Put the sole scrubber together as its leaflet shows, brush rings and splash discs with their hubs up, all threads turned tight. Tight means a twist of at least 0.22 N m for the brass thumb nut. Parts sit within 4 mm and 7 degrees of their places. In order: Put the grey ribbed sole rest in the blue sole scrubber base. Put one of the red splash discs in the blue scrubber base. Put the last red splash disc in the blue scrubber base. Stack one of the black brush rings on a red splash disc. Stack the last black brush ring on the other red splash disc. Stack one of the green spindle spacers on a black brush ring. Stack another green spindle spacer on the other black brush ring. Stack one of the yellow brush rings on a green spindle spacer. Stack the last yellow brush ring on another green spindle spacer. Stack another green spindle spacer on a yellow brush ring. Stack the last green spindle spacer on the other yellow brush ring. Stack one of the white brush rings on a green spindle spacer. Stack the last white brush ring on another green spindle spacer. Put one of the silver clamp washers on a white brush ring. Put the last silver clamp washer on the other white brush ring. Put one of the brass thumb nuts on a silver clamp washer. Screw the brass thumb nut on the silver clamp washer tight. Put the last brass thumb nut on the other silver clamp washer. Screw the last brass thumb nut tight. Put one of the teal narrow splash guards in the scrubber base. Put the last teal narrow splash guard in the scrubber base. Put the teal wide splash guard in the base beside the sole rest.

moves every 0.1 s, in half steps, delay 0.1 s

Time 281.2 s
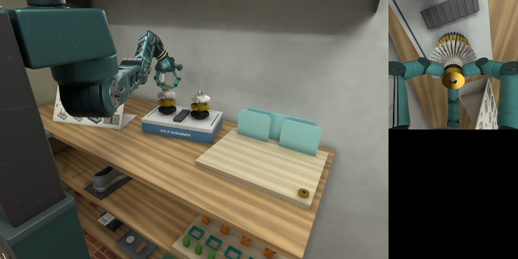C527 R471590536500600500410500456036t500474636i522513636m477513636e451554465

R502500501500426500500t500504500i497498500m503498500
R503500499500408500500t500505498i496498498m504498498
R501500498500424500500t500502500i499499500m501500500
R500500500500502500500i499500500m501500500
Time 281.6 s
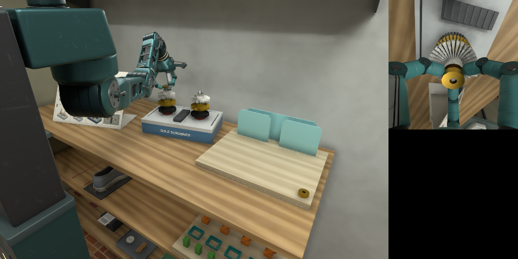C527 R471590536500600500450500413032t500476636i521512636m478512636e455565463

R500500500499570502500t500501500i499500500
R500500500500582500500t500501500i499500500
R500500500501572498500t500500499i501500500m500500499
R500500500500562500500t500498500i502501500m499501500
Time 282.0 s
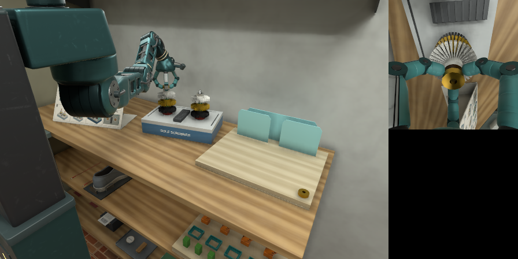C527 R471590536500600500413500450032t500476636i521512636m478512636e452556465

R500498500500518500500m498501500
R500498500501464498500
R500502500500436500500t500501500i499500500m501500500
R501500498500418500500t500501500m501500500
